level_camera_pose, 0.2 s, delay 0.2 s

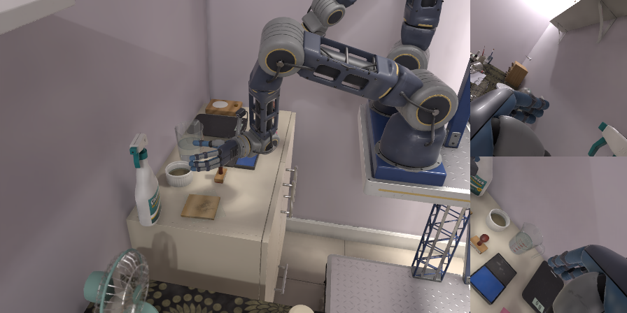R 150 442 1135, 0 100 0, -98 0 22, 81, tips 13 -10 103, 18 89 104, 3 90 105, -11 90 102. L -107 548 854, -100 0 -2, -2 11 99, 81, tips 13 11 103, 18 -90 104, 4 -90 105, -11 -90 102. Camera 1580, 0 55 83, 100 0 0
R538610534500600500402500522081t500500500i500500500m500500500r500500500 L473637464400500498498511599081t500500500i500500500m500500500r500500500

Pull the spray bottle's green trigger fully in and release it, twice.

done
